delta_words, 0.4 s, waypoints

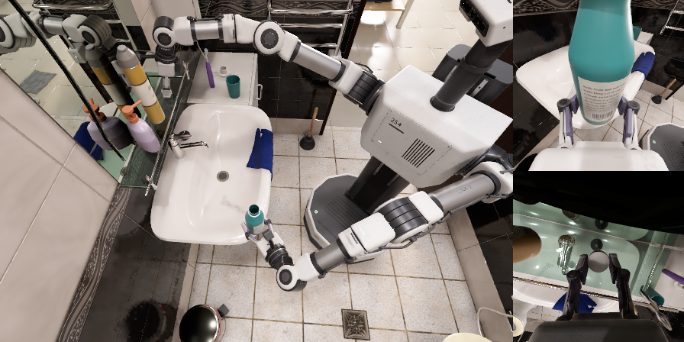R -346 641 738, -29 96 -5, -19 0 98, 34. L -24 797 280, -50 26 83, 86 0 51, 55. Camera 904, -1 86 51, 100 2 0

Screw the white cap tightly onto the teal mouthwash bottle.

R right 4 up 20 near 5 ccw 2 close 34 L right 0 tipaway 0 close 9
